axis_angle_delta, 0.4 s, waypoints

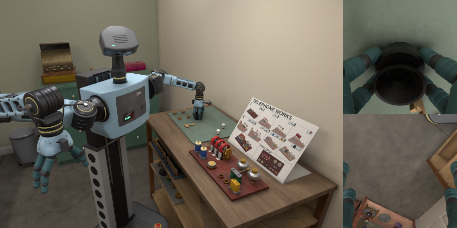R 249 -458 312, 0 1 -100, 0 100 1, 112, tips 19 -66 131, 19 66 131, -19 66 131, -19 -66 131. L 148 650 28, 0 0 -100, 15 -99 0, 40, tips 19 28 130, 19 -28 131, -19 -28 131, -19 28 131. Base. Camera 801 -739 735, -49 77 -41, 85 53 -1

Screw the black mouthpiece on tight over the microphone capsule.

right position: 0.0 0.0 0.0; thumb: 0.0 0.0 0.0; index: 0.0 0.0 0.0; middle: 0.0 0.0 0.0; ring: 0.0 0.0 0.0
left position: 0.3 -0.5 0.7; rotation: -0.05 0.03 1.00 0.5; gripper: 2.5; thumb: -0.1 -1.1 -0.3; index: 0.0 1.7 -0.5; middle: 0.0 1.9 -0.6; ring: 0.0 -1.7 -0.5
base: 0.0 0.0 0.0
